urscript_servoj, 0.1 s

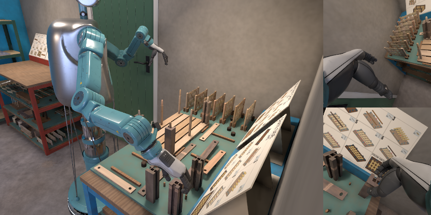R joints -19 45 65 63 55 -59 -3, 192 -790 154, 22 13 -97, 50 -86 0, 48, tips 15 15 124, 21 78 125, 4 78 125. L joints 50 7 -42 113 14 -115 46, 471 53 325, 0 0 -100, -100 1 0, 96, tips 15 12 123, 21 -106 124, 4 -106 125. Torso joints 420. Base. Camera -56 -1232 655, 36 83 -43, 92 -39 2
servoj([-0.3387, 0.7930, 1.1364, 1.0913, 0.9665, -1.0292, -0.0515]) # right
rq_move(128) # right
set_thumb([0.015, 0.015, 0.124]) # right
set_index([0.021, 0.078, 0.125]) # right
set_middle([0.004, 0.078, 0.125]) # right
servoj([0.8808, 0.1147, -0.7268, 1.9695, 0.2360, -2.0125, 0.8044]) # left
rq_move(0) # left
set_thumb([0.015, 0.012, 0.123]) # left
set_index([0.021, -0.106, 0.124]) # left
set_middle([0.004, -0.106, 0.125]) # left
set_torso([0.420])
set_base([0.000, 0.000, 0.0000])

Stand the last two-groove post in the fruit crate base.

servoj([-0.3220, 0.7864, 1.1211, 1.0612, 0.9684, -1.0026, -0.0748]) # right
rq_move(137) # right
set_thumb([0.015, 0.018, 0.124]) # right
set_index([0.021, 0.077, 0.125]) # right
set_middle([0.004, 0.077, 0.125]) # right
set_base([0.000, 0.000, -0.0003])
